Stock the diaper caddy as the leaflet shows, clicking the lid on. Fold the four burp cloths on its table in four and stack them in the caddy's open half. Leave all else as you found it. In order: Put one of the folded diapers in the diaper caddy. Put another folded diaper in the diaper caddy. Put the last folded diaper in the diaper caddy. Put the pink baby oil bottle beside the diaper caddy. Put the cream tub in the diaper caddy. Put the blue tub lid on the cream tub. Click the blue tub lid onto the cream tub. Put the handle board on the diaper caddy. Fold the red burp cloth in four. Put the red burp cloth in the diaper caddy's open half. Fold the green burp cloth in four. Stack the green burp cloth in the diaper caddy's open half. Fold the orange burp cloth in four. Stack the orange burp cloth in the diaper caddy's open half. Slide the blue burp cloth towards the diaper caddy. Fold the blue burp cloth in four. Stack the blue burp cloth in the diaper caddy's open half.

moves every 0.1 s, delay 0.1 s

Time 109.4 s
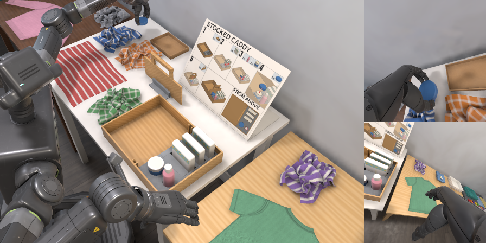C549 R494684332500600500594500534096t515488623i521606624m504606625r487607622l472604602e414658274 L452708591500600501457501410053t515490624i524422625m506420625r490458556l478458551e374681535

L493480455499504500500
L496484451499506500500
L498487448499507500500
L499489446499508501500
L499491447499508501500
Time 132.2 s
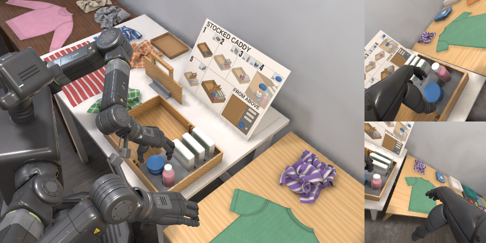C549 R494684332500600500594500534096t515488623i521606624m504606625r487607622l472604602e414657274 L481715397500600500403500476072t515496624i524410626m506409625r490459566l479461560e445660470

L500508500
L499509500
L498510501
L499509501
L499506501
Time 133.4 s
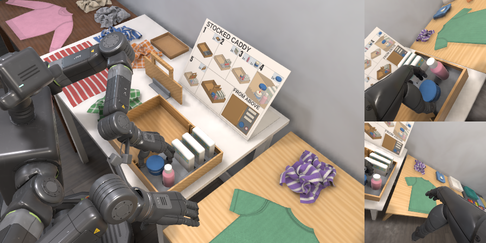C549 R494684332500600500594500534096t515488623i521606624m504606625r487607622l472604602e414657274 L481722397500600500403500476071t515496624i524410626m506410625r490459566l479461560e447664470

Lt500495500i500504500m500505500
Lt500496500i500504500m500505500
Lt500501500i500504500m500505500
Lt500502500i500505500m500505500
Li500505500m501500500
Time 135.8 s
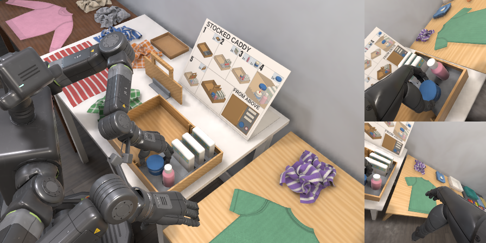C549 R494684332500600500594500534096t515488623i521606624m504606625r487607622l472604602e414657274 L481721397499600500403499476054t515490624i524422625m506421625r490458556l478459552e447664470

L499495500
hold
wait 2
L499498501500499500500
L499499501
L498501501
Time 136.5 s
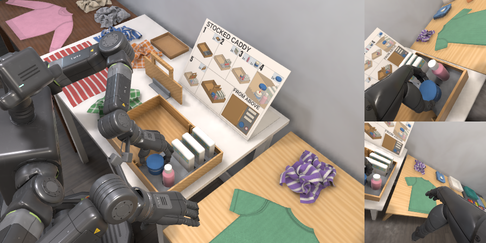C549 R494684332500600500594500534096t515488623i521606624m504606625r487607622l472604602e414657274 L481720397499600500403499476054t515490624i524422625m506421625r490457556l478458551e447663470

L498502501
L499502501500500499500
L499502501
L498502500
hold
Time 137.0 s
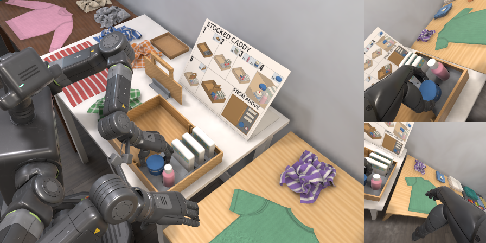C549 R494684332500600500594500534096t515488623i521606624m504606625r487607622l472604602e414657274 L481721397500600500403500475054t515491624i524422625m506421625r490457556l478458551e447664469

hold
L499499501
hold
Lt502487499r500499500
hold
L499499501t501494500i500504500m500503500
Lt499500500i500501500m500500501r500501500
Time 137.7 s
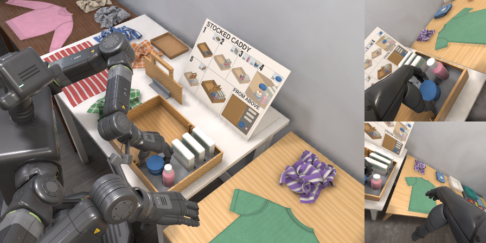C549 R494684332500600500594500534096t515488623i521606624m504606625r487607622l472604602e414657274 L481721397500600500403500475054t515490624i524422625m506421625r490457556l478458551e447664469

Lt499501500i500499500m500499500
Lt499502500i500498500m500498500
Lt500502500i500498500m500498499
Lt500503500i500497500m500497500
Lt500504500i500492500m500493500r500501503l500501503
Lt500502500r500501504
Lr500503505l501502506
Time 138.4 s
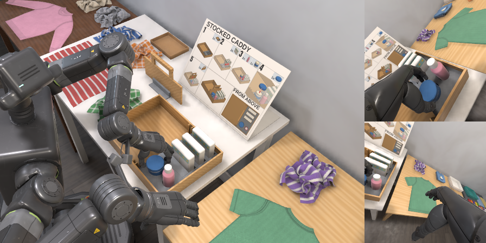C549 R494684332500600500594500534096t515488623i521606624m504606625r487607622l472604602e414657274 L481721397500600500403500475064t515495624i524417626m506416626r490458557l478459552e447664469

Lt500499500r500501506l501501503
Ll500500503
Lr500499503l500500502
Lr500500502
Lr500500502
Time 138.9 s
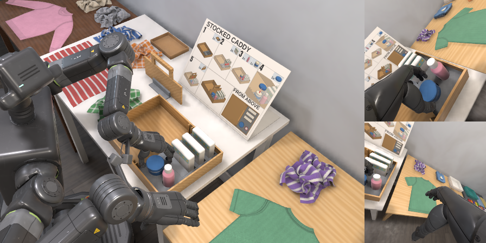C549 R494684332500600500594500534096t515488623i521606624m504606625r487607622l472604602e414657274 L481721397500600500403500475068t515495624i524412626m506412626r490460564l478460558e447664469

L499498501l501500501
L499495501
L499490501
L498486501l500501501
L498481501e496490500
L498478502e495488501
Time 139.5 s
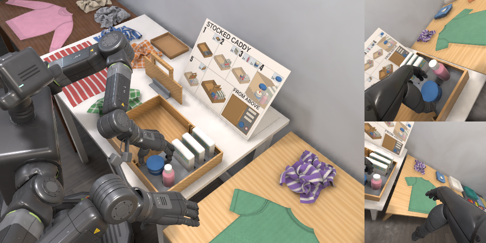C549 R494684332500600500594500534096t515488623i521606624m504606625r487607622l472604602e414657274 L480718397500600500403500475068t515495624i524412626m506412626r490460566l479461559e446662470

L498477502e495489502
L498479502500501500500e493485500
L499484501e492483500
L499487501e492483498
L499492501e495489497
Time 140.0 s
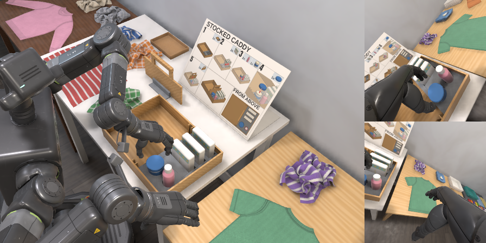C549 R494684332500600500594500534096t515488623i521606624m504606625r487607622l472604602e414658274 L480708398500600500403500476068t515495624i524412626m506412626r490460566l478461560e443655470

hold
hold
hold
hold
L498496506499499500500t500498500i500502500m500503500
L498493511t500492500i500507500m500509500
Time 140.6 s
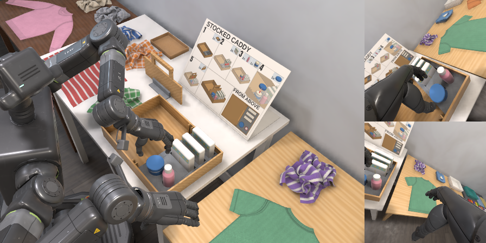C549 R494684332500600500594500534096t515488623i521606624m504606625r487607622l472604602e414658274 L480707398500600500403500476068t515495624i524412626m506412626r490460566l478461560e442653470

L497488520500498500500t500489500i500511500m500511500
L496483527500497500500t500496500i500501500m500502499r500500499
L495478535500495500500i500501500m500502500r500500499
L495476540500495500500t500497500i500503500m500502500r500499500
L495478544500494500500t500497500i500504500m500504500r500499500e480492532
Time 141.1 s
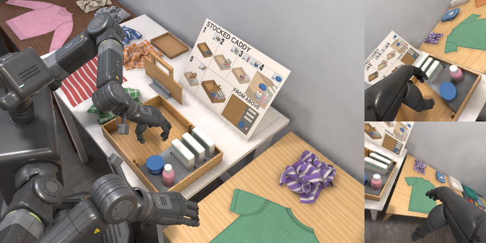C549 R494684332500600500594500534096t515488623i521606624m504606625r487607622l472604602e414658274 L479701406500600500404500473053t515487625i524419626m506420625r490460566l478461560e438651480

L497481547500494500500t500499500i500502500r500500501e479495533
L498486549500494500500t500499500i500502500e478499535
L500490552500493500500t500494499i500504499m500503499r500500499l500499499
L501493554500493501500t500499500i500502500m500501500r500500499l501500500
L501495555500493501500t500499500i500499500m500499500r500501500
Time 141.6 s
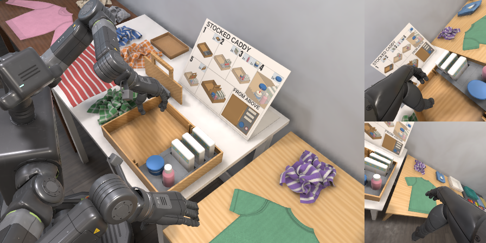C549 R494684332500600500594500534096t515488623i521606624m504606625r487607622l472604602e414658274 L478692432500600499408500461045t515484624i524424626m506424625r490460566l478461560e427649498

L502496555501493500500i500498500r500500501
L502496555501492500500i500499500m500499500e475508528
L502495556500492500500e473507526
L501495555500493500500
L501495556500493500500
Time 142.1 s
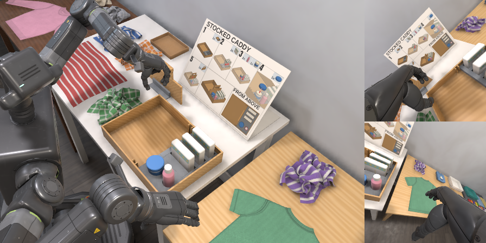C549 R494684332500600500594500534096t515488623i521606624m504606625r487607622l472604602e414658274 L479690460500600499414499450045t515483624i524423626m506423625r490460566l479461560e414654513

L501497556501492500500
L502497554501493500500
L502498552500493500500
L502502547500495500500e481510513
L501506541500496499500e483510511
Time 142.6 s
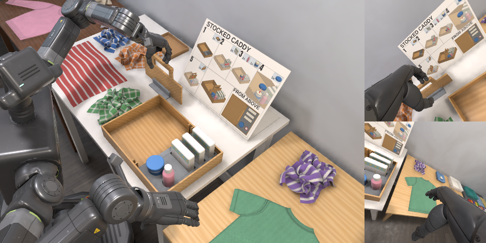C549 R494684332500600500594500534096t515488623i521606624m504606625r487607622l472604602e414658274 L480688487499600499421499439045t515483624i524423626m506423625r490460566l479461560e403661523

L501509532501497499500e487510509
L501510523e492508506
L501509515
L500506508500500500500
L499503504
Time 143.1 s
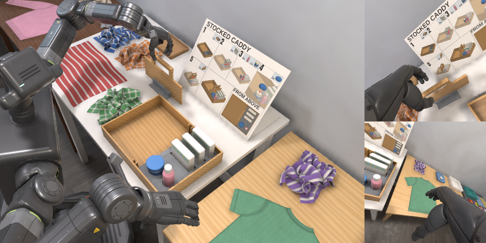C549 R494684332500600500594500534096t515488623i521606624m504606625r487607622l472604602e414658274 L481693503500600500423500436045t515483624i524423626m506423625r490460566l479461560e396665528

hold
hold
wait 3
L500499499
hold
hold
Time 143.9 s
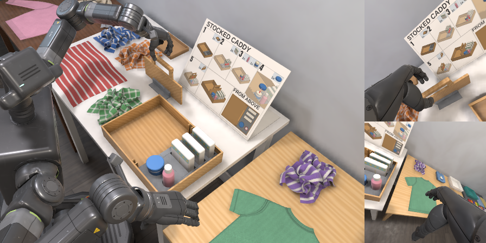C549 R494684332500600500594500534096t515488623i521606624m504606625r487607622l472604602e414658274 L481694503500600500423500436045t515483624i524423626m506423625r490460566l479461560e396666528

hold
L499502501
L499504501
L499508501
L499510501
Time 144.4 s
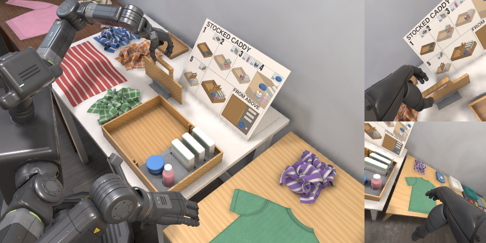C549 R494684332500600500594500534096t515488623i521606624m504606625r487607622l472604602e414658274 L481695503500600500423500436045t515483624i524423626m506423625r490460566l479461560e396666528

L499512501
L500511501
L500509501
L500506501
hold
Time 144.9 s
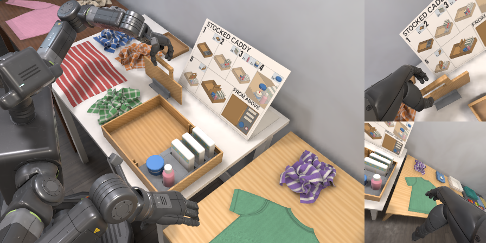C549 R494684332500600500594500534096t515488623i521606624m504606625r487607622l472604602e414658274 L481701504500600500423500436045t515483624i524423626m506423625r490460566l479461560e396669529

L499500500
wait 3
Lt500495500i500505500m500505500
hold
Lt500495500i500506500m500505500
Lt500496500i500506500m500505500
